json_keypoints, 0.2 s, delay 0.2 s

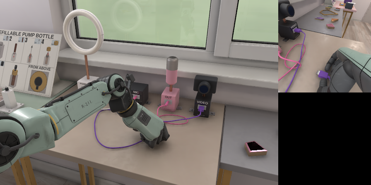R 474 348 4, 8 47 -88, 79 -57 -23, 15, tips 22 32 128, 23 80 130, 8 52 89, -13 48 80. Base. Camera 313 -322 514, 17 88 -44, 98 -19 -1
{"arm": {"points": [464.2, 291.6, 110.1, 459.9, 357.5, 8.5, 487.2, 337.7, 0.3], "thumb": [22.0, 32.1, 128.5], "index": [23.2, 79.8, 130.3], "middle": [7.9, 52.2, 89.5], "ring": [-13.4, 48.3, 80.1]}, "base": [0.0, 0.0, 0.000]}

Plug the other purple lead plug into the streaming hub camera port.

{"arm": {"points": [464.4, 291.6, 110.4, 463.0, 355.5, 7.9, 484.8, 339.7, 1.4], "thumb": [22.0, 37.1, 128.5], "index": [23.2, 74.8, 130.3], "middle": [7.8, 52.3, 88.9], "ring": [-13.4, 48.3, 80.2]}}
